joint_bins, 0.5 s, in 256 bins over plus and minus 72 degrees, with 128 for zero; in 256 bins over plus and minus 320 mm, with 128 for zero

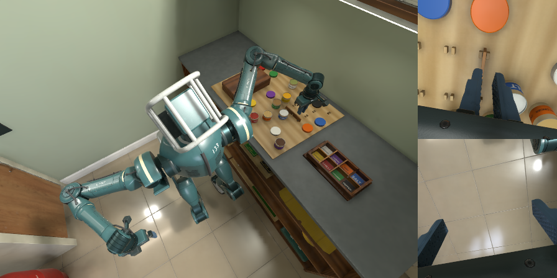R joints 95 111 -89 139 -87 96 -152, 230 -405 33, -1 -1 -100, 0 100 -1, 110. L joints 50 143 -72 107 118 -74 139, 103 613 96, 1 0 -100, -10 -99 0, 15. Torso joints 267. Base. Camera 450 -91 947, -48 19 -86, 51 86 -10

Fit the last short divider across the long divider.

128 128 128 128 128 128 128 255 129 131 125 127 129 129 131 34 128 128 128 128
